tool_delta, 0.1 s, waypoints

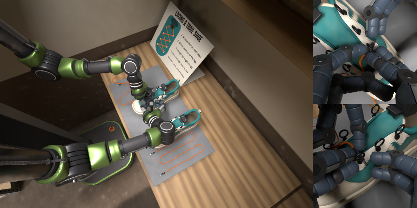R -11 714 331, 7 50 86, 99 -12 -2, 14, tips 0 -16 129, 12 15 131, -12 15 130. L -32 696 346, 39 92 8, -29 21 -93, 0, tips 0 7 145, 12 -6 145, -12 21 97. Base. Camera 800, 0 91 41, 100 0 0

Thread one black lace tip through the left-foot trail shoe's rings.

R501500501501501500491t500504500i500493500m500494500 L500499500500500500500t500496499i500506498m500500500 B499500500
